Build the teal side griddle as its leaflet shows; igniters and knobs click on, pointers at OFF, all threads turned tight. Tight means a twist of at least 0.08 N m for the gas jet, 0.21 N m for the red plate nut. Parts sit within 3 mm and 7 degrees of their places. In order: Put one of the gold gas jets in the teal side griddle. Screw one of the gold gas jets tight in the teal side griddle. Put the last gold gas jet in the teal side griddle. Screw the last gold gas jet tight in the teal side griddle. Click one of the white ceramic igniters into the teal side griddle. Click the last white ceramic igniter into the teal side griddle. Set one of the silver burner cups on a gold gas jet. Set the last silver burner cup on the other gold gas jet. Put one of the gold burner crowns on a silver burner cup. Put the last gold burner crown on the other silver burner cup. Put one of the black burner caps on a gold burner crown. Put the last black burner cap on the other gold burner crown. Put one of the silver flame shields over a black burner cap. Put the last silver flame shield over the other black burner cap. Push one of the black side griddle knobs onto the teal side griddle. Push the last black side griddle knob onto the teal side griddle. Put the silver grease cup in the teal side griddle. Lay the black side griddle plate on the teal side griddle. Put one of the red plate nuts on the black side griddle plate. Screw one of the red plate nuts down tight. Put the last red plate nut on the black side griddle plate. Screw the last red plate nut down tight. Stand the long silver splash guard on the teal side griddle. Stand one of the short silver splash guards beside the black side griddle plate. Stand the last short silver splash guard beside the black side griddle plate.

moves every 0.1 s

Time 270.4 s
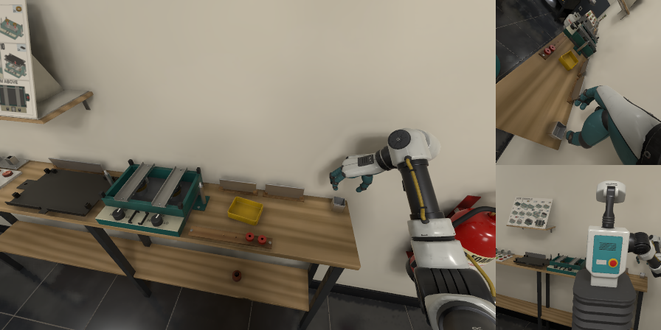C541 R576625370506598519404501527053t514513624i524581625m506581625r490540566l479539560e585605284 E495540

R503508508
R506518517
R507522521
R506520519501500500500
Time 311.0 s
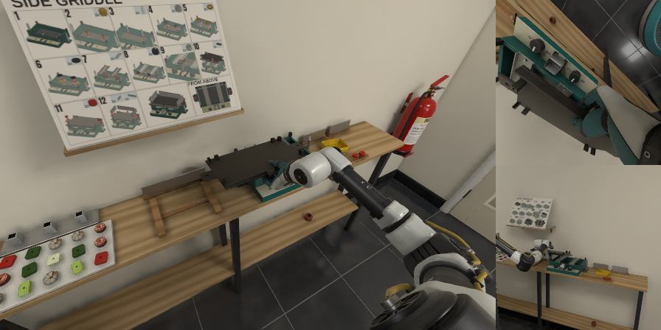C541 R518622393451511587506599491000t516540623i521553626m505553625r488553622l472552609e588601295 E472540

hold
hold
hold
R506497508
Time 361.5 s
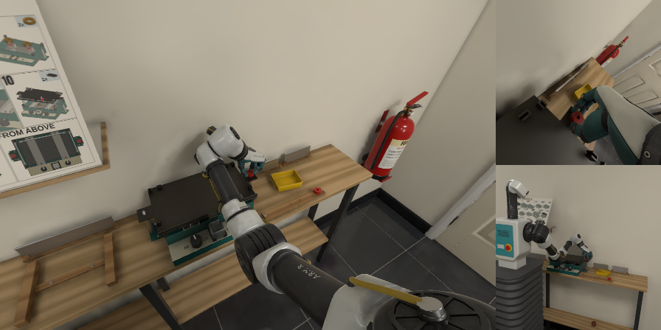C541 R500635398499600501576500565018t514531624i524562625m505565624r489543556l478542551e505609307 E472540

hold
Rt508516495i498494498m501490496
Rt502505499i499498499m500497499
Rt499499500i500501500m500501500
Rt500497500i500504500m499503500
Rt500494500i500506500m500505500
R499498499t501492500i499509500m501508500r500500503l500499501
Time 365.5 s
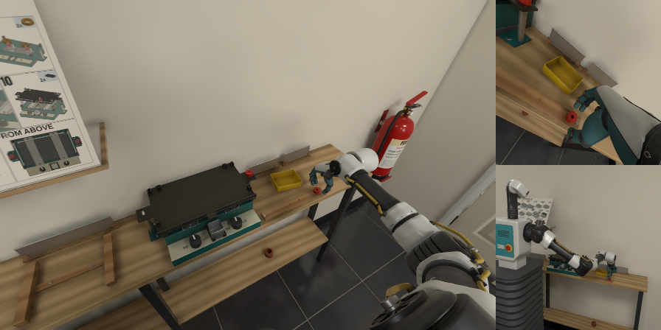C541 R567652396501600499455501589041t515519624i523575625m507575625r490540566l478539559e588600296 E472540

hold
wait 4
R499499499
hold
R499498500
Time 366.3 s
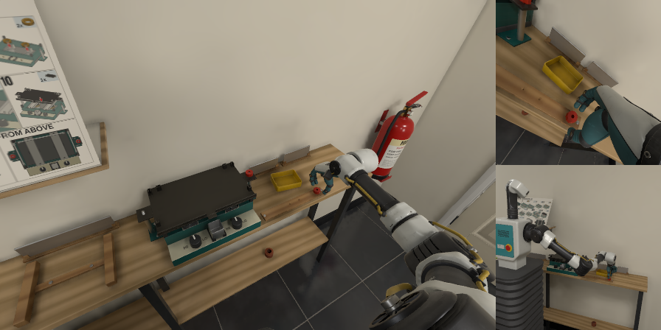C541 R567652396501600499455501589041t515519624i523575625m507575625r490540566l478539559e588600296 E472540

hold
R499498499
hold
R498502500
R497508502501499501500t500501500
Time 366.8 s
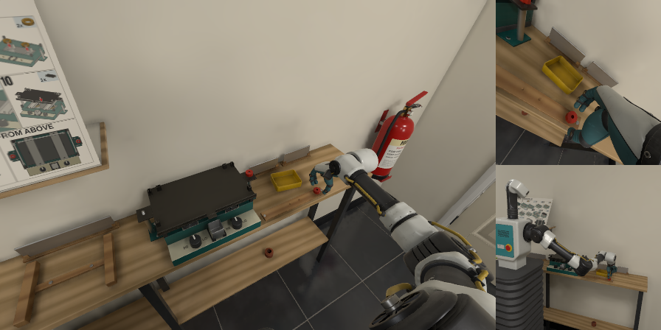C541 R567653397501600499455501589041t515519624i523575625m507575625r490540566l478539559e587600296 E472540

R497512503501498501500t500512500i500489500m500489500
R498512502
R499508500t500510500i500489500m500489500
Rt500499500i500501500m499500500
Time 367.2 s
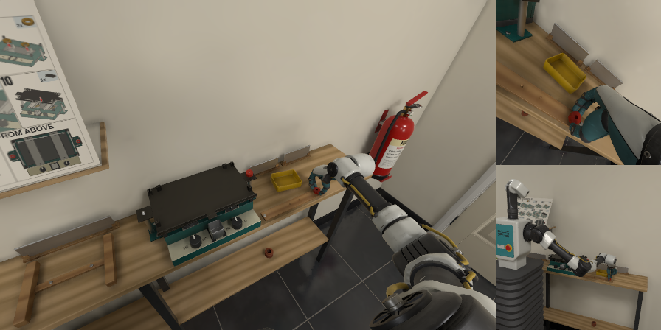C541 R566657398500600500454500589022t515528624i524565625m507565625r490540566l478539559e584603297 E472540

R499500498t501508498i499498499m500498499r500500498l501500499
Rt502516495i499495498m500495497r500500497l501500497
Ri499493498m500494497r500500497
Rt501512496i499492498m500494498r500500497l501500497
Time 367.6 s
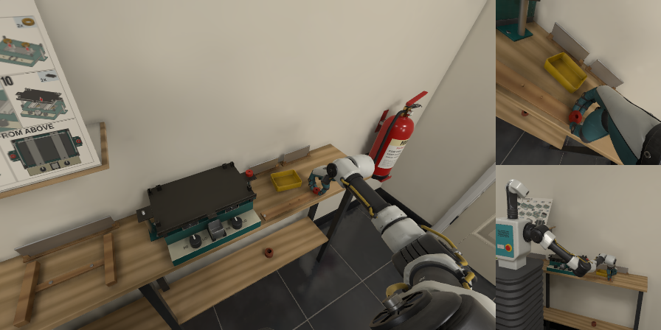C541 R566658398500600500454500589020t515531624i523566625m506565624r490540563l479539557e584604297 E472540

Rt501512497r500500497
Rr500500497l500500498
Rr500500497l500500498
R499497498500499500500
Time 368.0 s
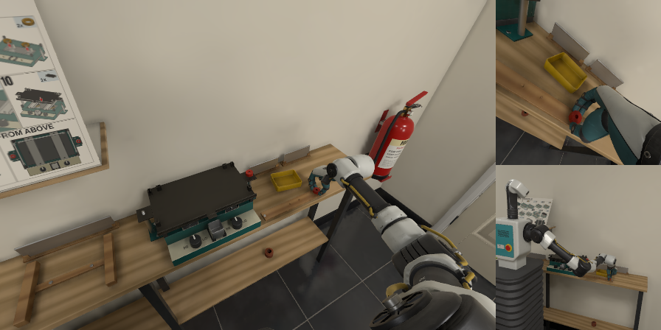C541 R566658398500600500454500589020t515530624i523565625m507565624r490540560l479539554e584604297 E472540

R494492495500495500500r500501498l500501498
R488486491500491500500
R483480487500486500500
R480477483500483500500r500501498l500501499
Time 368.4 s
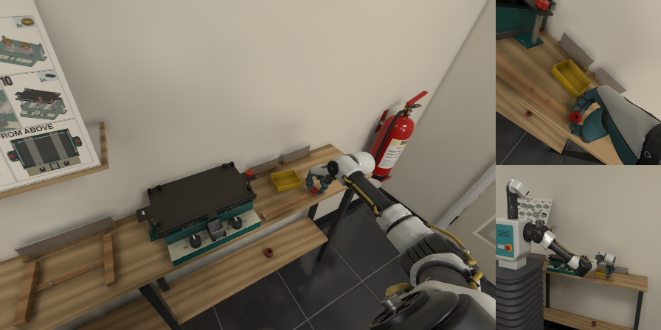C541 R562654395500600500444500583020t515530624i523565625m507565625r490541558l479540552e587601296 E472540

R479474483500482500500t501514496
R478475483500482501500t501516495i499491498m499493498r500501499l500501499
R478475484500482501500t501518494m499492497r499502499
R478475483500481500500i499490497
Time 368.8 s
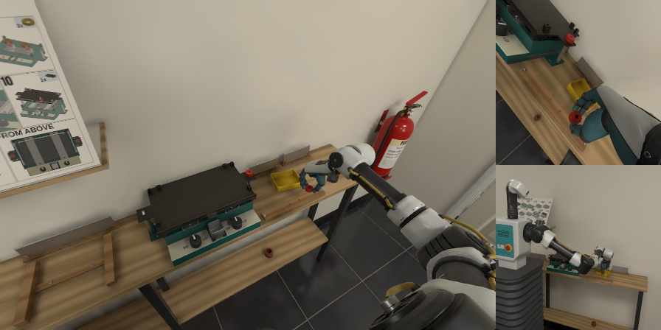C541 R554644389500600501425499566019t515531624i524565625m506564625r490542556l478542551e592595296 E472540

R478475483500481500500t502519494i499489497m500490497
R478474483500482501500t502517495m500491497
R478475483500482501500t502519494i498489497
R479475484500482500500
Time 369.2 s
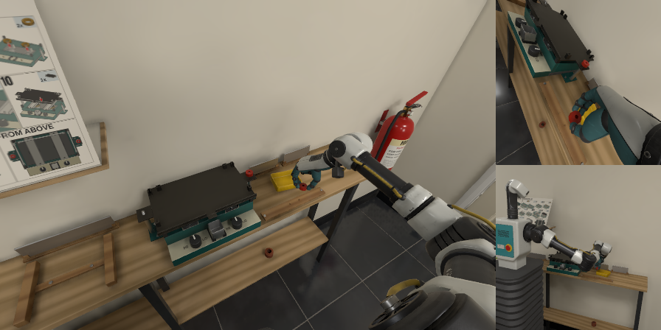C541 R545635382499600501411499545019t514530624i524565625m506564625r490543556l478542551e594590297 E472540

R478475484499482500500t502517495i498491497m500493497
R478475483499481500500t502513496i499492498m500494498
R478475483500482500500
R479476484500483500500t501514496
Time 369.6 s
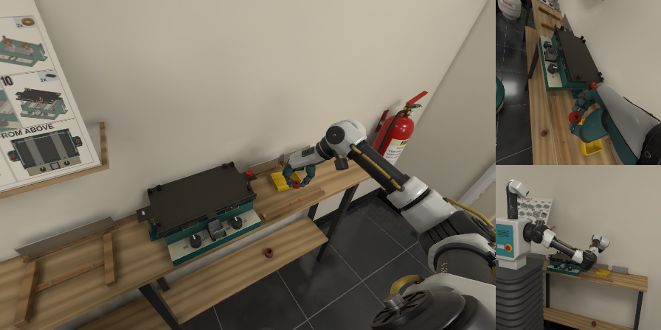C541 R537626376500600501402499521019t515530624i524565625m506564625r490543556l478542551e592589301 E472540

R482480487500486501500
R487485490500489501500
R493492494
hold
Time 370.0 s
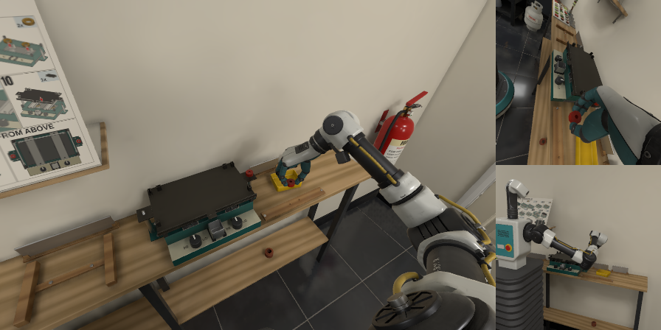C541 R532620372499600501400499505019t515530624i524565625m506564625r490543556l478542551e589591303 E472540

R499498499
hold
hold
B500500503
B500500511
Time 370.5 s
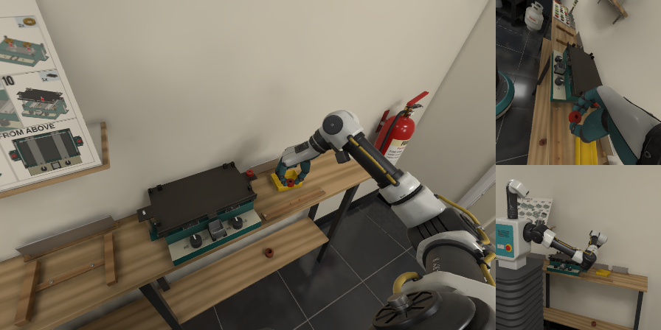C541 R532620372498600501400498505019t515530624i524565625m506564625r490543556l478542551e589591303 E472540

B500500523
B500500534
B500500544
B500500554
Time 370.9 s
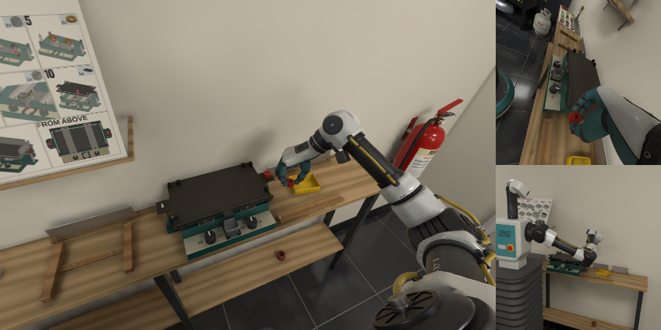C541 R532620372499600501400498505019t515530624i524565625m506564625r490543556l478542551e590591301 E472540

B500500563
B501500568
B501501574
B500501576
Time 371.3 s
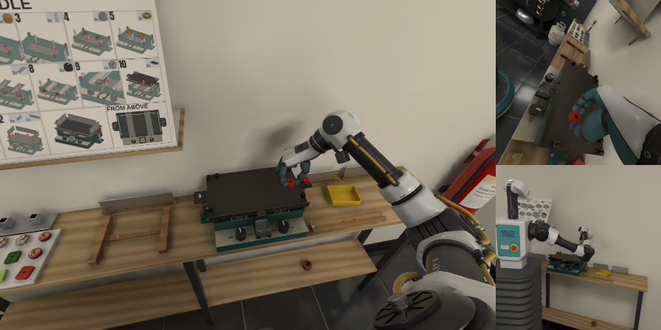C541 R531620372499600501400499505019t515530624i524565625m506564625r490543556l478542551e591591300 E472540

B500500579
B500500578
B500500576
B500500573
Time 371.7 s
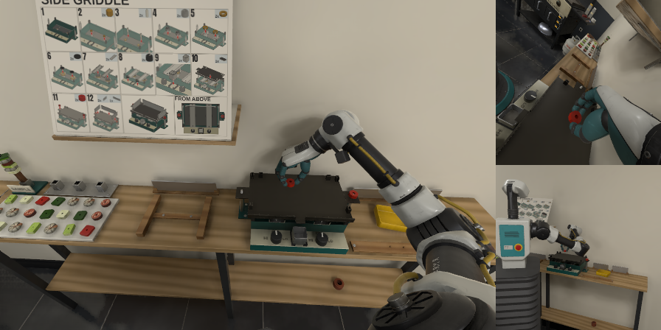C541 R532620372499600500400499505019t515530624i524565625m506564625r490543556l478542551e591591300 E472540

B501500568
B501501560
B500501552
B500500543
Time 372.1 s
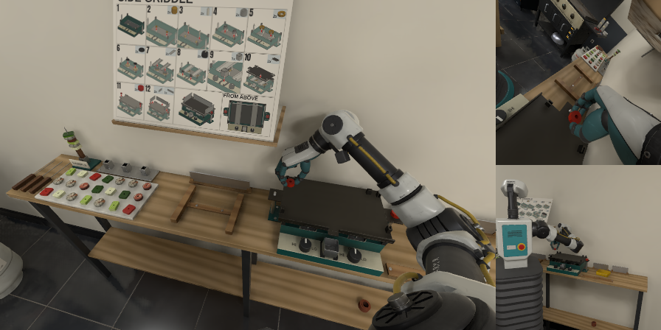C541 R532620372499600500400499505019t515530624i524565625m506564625r490543556l478542551e590591301 E472540

B500500533
B500500521
B500500510
hold
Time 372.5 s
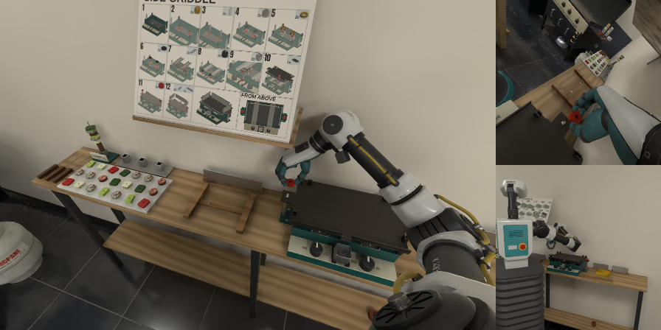C541 R532620372499600501400499505019t515530624i524565625m506564625r490543556l478542551e589591303 E472540

hold
R497509500
R495519502500499500500
R495524502
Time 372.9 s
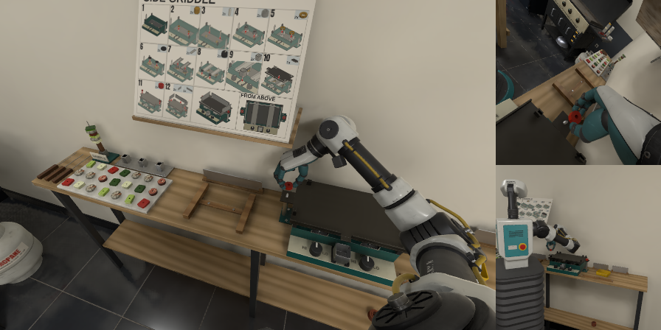C541 R531625373499600500400498505019t515530624i524565625m506564625r490543556l478542551e586594303 E472540

R497519501
R499512500500500499500
R499504499
hold
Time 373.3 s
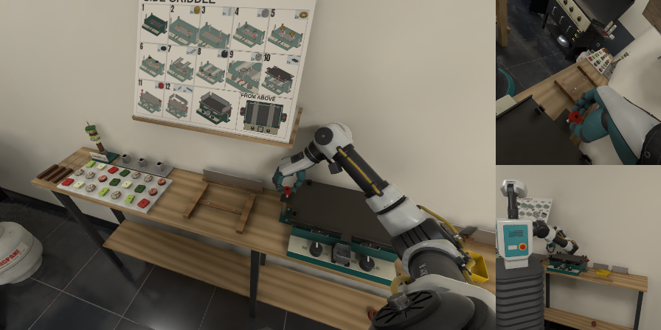C541 R530630373499600500400499504019t515530624i524565625m506564625r490543556l478542551e584598303 E472540

hold
R499499499
hold
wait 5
R499498499t501513496i498491497
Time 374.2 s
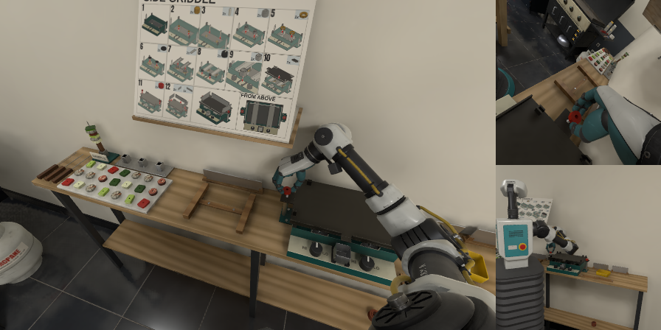C541 R530630373499600500400499504019t515530624i524565625m506564625r490543556l478542551e584598302 E472540

hold
hold
R500499498500500501500
R501499498500500502500
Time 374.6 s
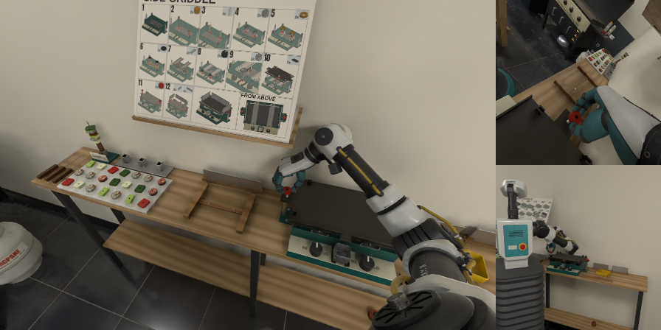C541 R530630373498600500400498504019t515530624i523565625m506564625r490543556l478542551e584598302 E472540

R503501498500500502500
R502503498
R500505499
R499505499
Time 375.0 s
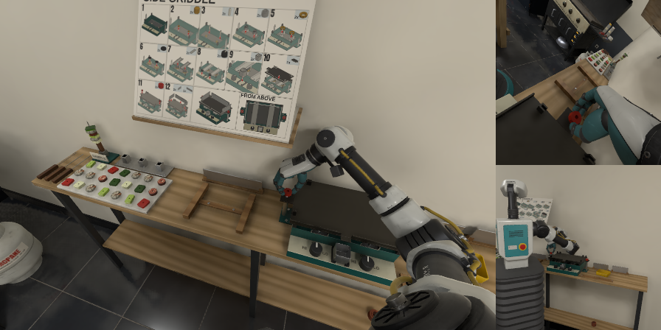C541 R531632373497600500400497504020t515529624i523564625m506564625r490543556l478542551e585597302 E472540

R499505499
R499504499
R499503499t500515496
R499498499t501517495m500494497
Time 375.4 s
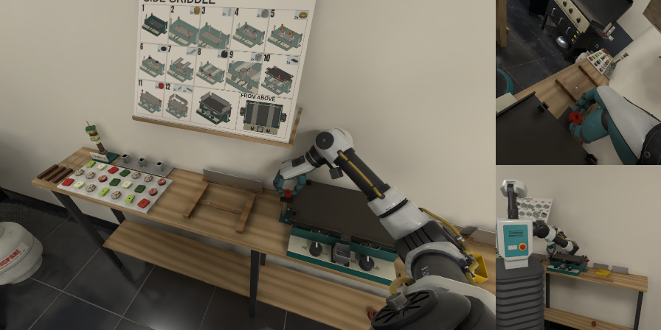C541 R531633373497600500400497504019t514529624i523564625m506563625r490543556l478542551e585598302 E472540

Ri499491497
hold
hold
Rm500494498
hold
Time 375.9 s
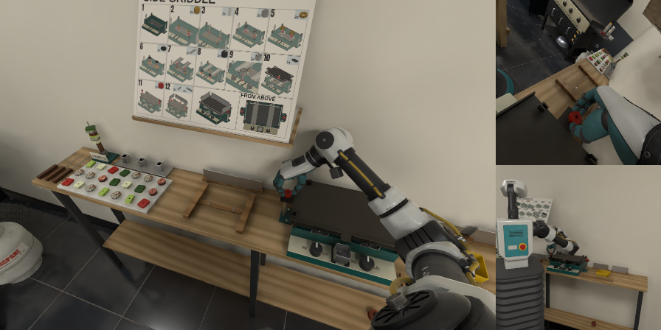C541 R531633373497600500400497504019t514529624i523564625m506563625r490543556l478542551e585598301 E472540

R498499499500505500500t501514496i499493498m500495498
R499499500500521500500
R499499499499536500500t501516496i499492498m500494498
R499499499499543500500t501518495i499491498m500493498
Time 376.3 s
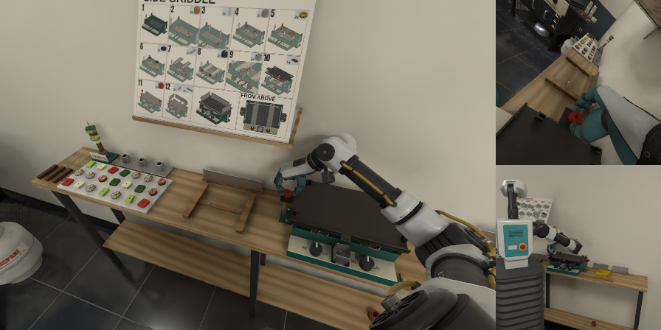C541 R531633373498600500407498537019t514530624i523564625m507564625r490543556l478542551e591594297 E472540

R499499499499543501500t502520494i499489497m499492497
R498499500500541501500t502518495i498490497m499492497
R498498500500530501500t501508498i499496499m500496499
R498498500500515501500t500499500i500501500m501501500
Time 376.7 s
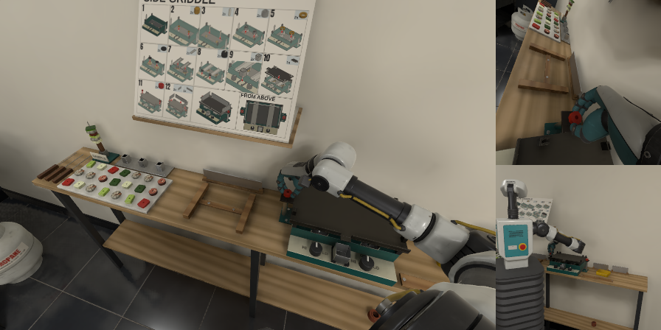C541 R531633373496600501434497575020t513529624i524564625m507564625r490543556l478542551e598591291 E472540

R498499501500504500500t501498500i500503500m501503500
Rt501496500i500505500m500505500
Rt501495500i500506500m500506500r500499502l500499501
Rt502495500i500504500r500498506l500499503
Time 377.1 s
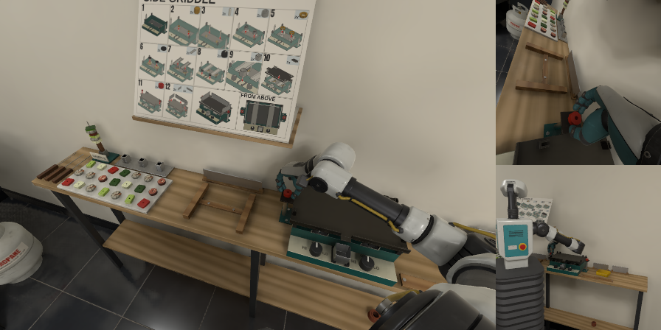C541 R531633373496600501435497576032t514523624i524570625m507570625r490542557l478541552e597592290 E472540

Rt501498500m499502500r500499505
Rl501499506
R496498502503500501500r500500502
R493497505507500503500r500500502
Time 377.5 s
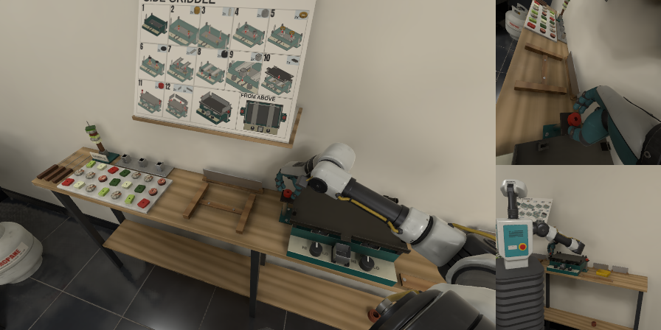C541 R530633373495600503435495576034t515522624i524571625m506571625r490541562l478540558e597593290 E472540

R490498505507500503500r500500502
R488498502504499502500r500500502l500500501
R486499501t501506500r500500502
R486499502500499500500t503510499
